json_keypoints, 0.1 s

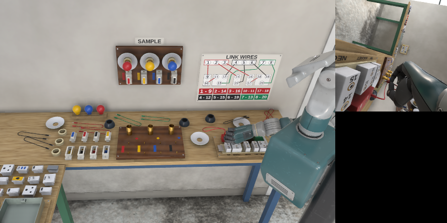R 433 -138 938, 89 8 -46, -9 100 1, 0, tips 17 39 106, 19 52 108, 7 45 63, -10 43 56, -22 42 51. Base. Camera -174 769 1916, 59 -51 -63, -63 -77 3
{"arm": {"points": [326.8, -147.5, 993.2, 434.1, -147.7, 938.4, 432.3, -127.8, 938.5], "thumb": [16.6, 39.4, 106.1], "index": [19.2, 52.3, 108.1], "middle": [6.8, 45.2, 62.9], "ring": [-10.2, 42.5, 56.1], "little": [-22.1, 42.1, 51.0]}, "base": [0.0, 0.0, 0.000]}

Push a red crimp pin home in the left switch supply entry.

{"arm": {"points": [317.7, -149.1, 973.9, 431.7, -148.7, 935.2, 430.0, -128.8, 935.3], "thumb": [21.8, 65.2, 85.1], "index": [25.2, 27.0, 85.7], "middle": [6.8, 44.4, 62.5], "ring": [-10.6, 42.0, 56.5], "little": [-21.7, 42.2, 51.2]}}
